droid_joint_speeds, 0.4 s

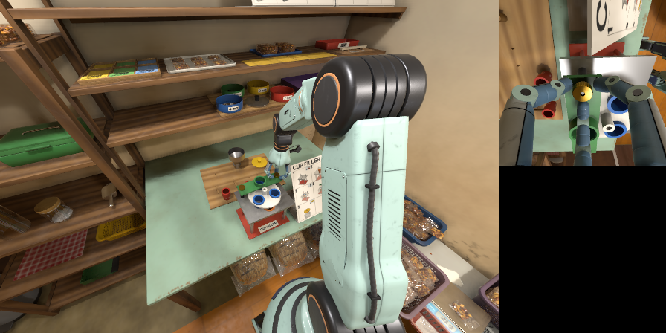R joints 18 24 104 2 49 -168, 460 -144 1031, -1 1 -100, -86 52 1, 32, tips 0 -24 147, 21 12 147, -20 12 146. Torso joints 320. Base. Head -24 44. Camera 43 176 1576, 65 -30 -70, -41 -91 0

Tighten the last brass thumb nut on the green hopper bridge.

[0.00, -0.01, 0.01, 0.01, 0.00, 1.15, 0.86, 0.000, 0.011, 0.000, -0.014, -0.010, 0.000, 0.016, -0.012, 0.000, 0.000, 0.000, 0.000, 0.000, 0.00, 0.00]
